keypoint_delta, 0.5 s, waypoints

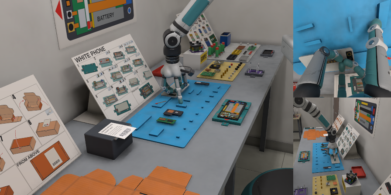R 90 553 1336, 1 100 8, -99 0 10, 6, tips 0 -10 133, 100 -33 140, 7 9 133, -7 9 133, -91 -29 144. Base. Camera 576, -2 39 92, 100 6 0

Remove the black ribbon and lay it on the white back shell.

R501503499512500499489500502t500494500i504498496m503504500r497504500l491497495 B500500500
